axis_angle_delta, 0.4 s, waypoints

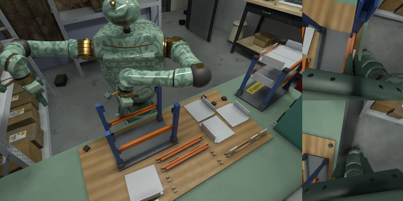R 394 -380 294, 0 0 -100, -55 -83 0, 36. L 386 -30 200, 16 -29 -94, -88 -47 0, 4. Base. Camera 895 170 813, -70 -6 -71, -4 100 -5

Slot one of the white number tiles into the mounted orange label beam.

right position: 0.0 0.0 0.0
left position: -0.1 0.0 -0.4; gripper: 0.0
base: 0.0 0.0 0.0
